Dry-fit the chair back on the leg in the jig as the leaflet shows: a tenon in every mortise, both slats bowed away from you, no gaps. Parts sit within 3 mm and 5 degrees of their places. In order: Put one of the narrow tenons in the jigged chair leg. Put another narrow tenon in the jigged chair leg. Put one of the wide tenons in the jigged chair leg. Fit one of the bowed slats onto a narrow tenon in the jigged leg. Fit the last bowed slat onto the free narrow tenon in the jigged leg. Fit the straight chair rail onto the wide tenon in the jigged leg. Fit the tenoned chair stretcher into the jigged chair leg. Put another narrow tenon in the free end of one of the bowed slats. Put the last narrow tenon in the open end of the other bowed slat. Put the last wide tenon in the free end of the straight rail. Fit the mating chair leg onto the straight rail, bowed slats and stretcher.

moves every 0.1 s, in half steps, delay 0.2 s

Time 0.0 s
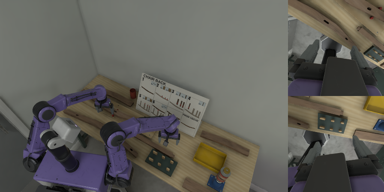C549 R530771388500600500599500483094e462683352 L424776451500600500599500483094e366697395

hold
R505504504500496500500e503502511
R511512512500492500488e507508527
R526528526500482500500e525514544
R540548542500468500484e542522564
R530570533500452500500e548520551
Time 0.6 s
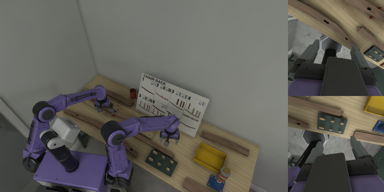C549 R532773390500600500599500488082e463684356 L424776451500600500599500483094e366697395

R500590506500438500484e537510525
R464596471501426498500e510500501
R435588444502422499484e488492484
R425586435502420499500e490490478
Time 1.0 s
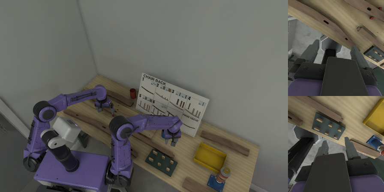C549 R534787392499600500598501521050e470686362 L424777451500600500599500483094e366697395

R428592438500422500496e506496487
R443610451500424500500e543504502
R460624464498426499500
R474624476500438500500
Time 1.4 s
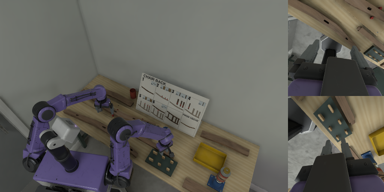C549 R523801383500600500581500559030e469685360 L424776451500600500599500483094e366697395

R485612485500454500500
R493584494500472500500
R498554499
R499528502
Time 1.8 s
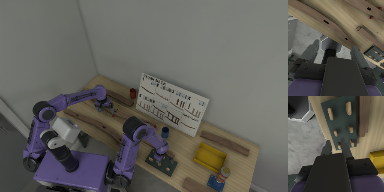C549 R518821379499600500556501583030e485689363 L424776451500600500599500483094e366697395

R498512499
hold
hold
hold
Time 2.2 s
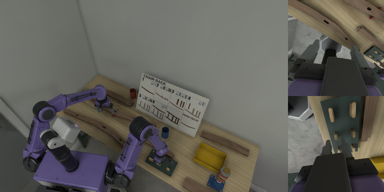C549 R518827379500600500553500585030e492693366 L424776451500600500599500483094e366697395

R500502500
R500518500502500499500
R499534502
R499542502
R501540502
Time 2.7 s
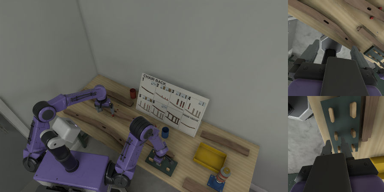C549 R518828379500600500553500585030e495695366 L424776451500600500599500483094e366697395

R502538501
R500534500
R498524499
hold
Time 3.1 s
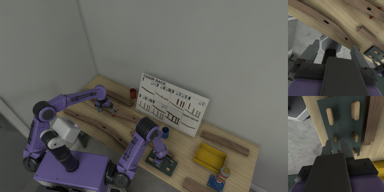C549 R518835379500600500553500585030e501700369 L424777451500600500599500483094e366697395

hold
hold
R500500500500500500470
hold
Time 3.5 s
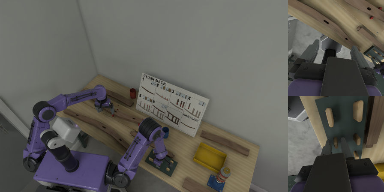C549 R518838379500600501553499585030e502701369 L424776451500600500599500483094e366697395

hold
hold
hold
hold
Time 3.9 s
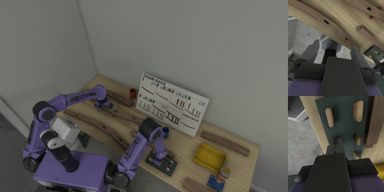C549 R518838379500600501553499585009e502701369 L424777451500600500599500483094e366697395

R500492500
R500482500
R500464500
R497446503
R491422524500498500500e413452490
